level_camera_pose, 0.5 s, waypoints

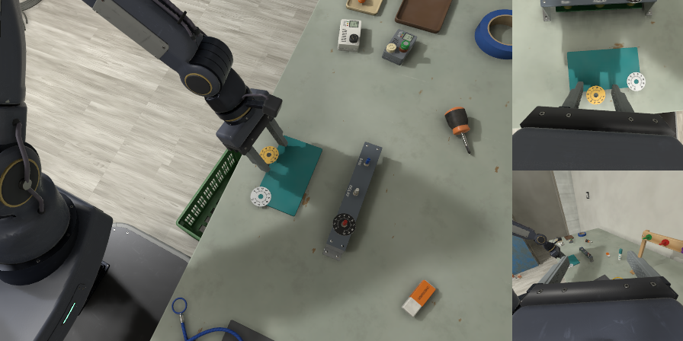R -243 340 -178, 83 15 54, 55 -3 -83, 110. L -29 649 294, 40 88 -27, -56 0 -83, 53. Camera 677, -9 93 37, 100 9 0
R439585206583515554555497417110 L493662323540588473444500417053

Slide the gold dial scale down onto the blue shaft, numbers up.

L491662324544587480459500409053
